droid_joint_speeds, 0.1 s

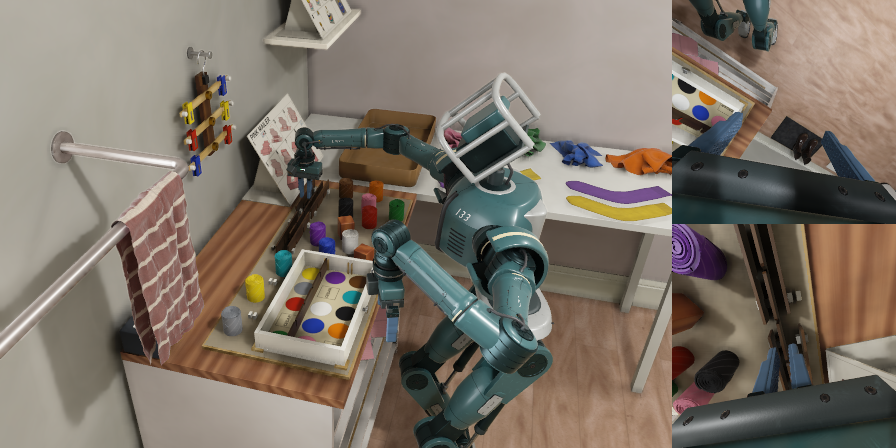R joints 85 67 -85 63 -92 89 -73, 488 -545 104, 0 0 -100, 94 -35 0, 15. L joints 112 72 -82 115 -69 113 -132, 351 327 291, -1 -1 -100, 0 100 -1, 110. Torso joints 372. Base. Camera 561 1368 1210, -8 -84 -54, -100 9 0

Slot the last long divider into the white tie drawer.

[-0.11, 0.07, -0.01, 0.10, 0.02, -0.12, 0.03, 0.92, 0.00, 0.00, 0.00, 0.00, 0.00, 0.00, 0.00, 0.00, 0.000, 0.000, 0.000, 0.00]
